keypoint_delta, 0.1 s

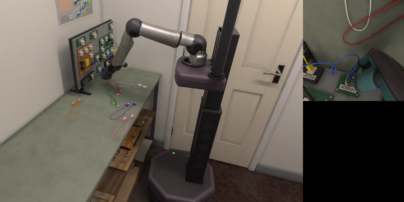R -312 727 1535, -63 6 77, 0 100 -7, 1, tips 16 35 125, 16 56 126, 6 45 63, -10 44 55, -22 42 50. Base. Camera 1667, 4 53 85, 100 -7 0

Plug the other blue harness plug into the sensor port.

R493498504498503498498494500t502530487i506470486m500500501r500500500l500500500 B500500500
